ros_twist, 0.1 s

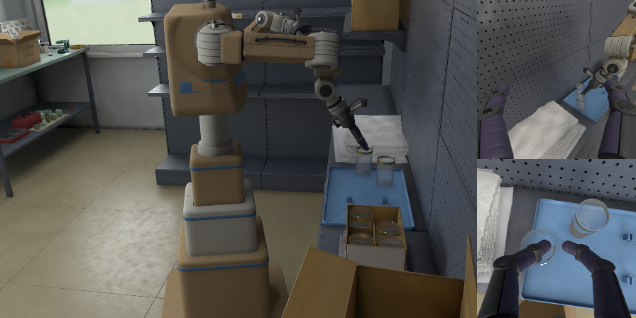R 496 -144 121, 55 -9 -83, -16 -99 0, 15, tips 0 -16 145, 0 15 146. L 420 205 425, 54 -83 -13, -84 -53 -11, 126, tips 0 75 146, 0 -74 147. Base. Camera 30 -1646 723, 3 92 -38, 100 -5 -5

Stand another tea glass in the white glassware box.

right_twist: {linear: {x: 0.000, y: 0.003, z: -0.037}, angular: {x: 0.00, y: 0.00, z: 0.00}}
right_gripper: {position: 0.013}
right_thumb: {thumb_x: 0.000, thumb_y: 0.027, thumb_z: -0.007}
right_index: {index_x: 0.000, index_y: -0.023, index_z: -0.001}
left_twist: {linear: {x: 0.000, y: 0.000, z: 0.000}, angular: {x: 0.00, y: 0.00, z: 0.00}}
left_gripper: {position: 0.126}
left_thumb: {thumb_x: 0.000, thumb_y: 0.000, thumb_z: 0.000}
left_index: {index_x: 0.000, index_y: 0.000, index_z: 0.000}
cmd_vel: {linear: {x: 0.000, y: 0.000}, angular: {z: 0.00}}
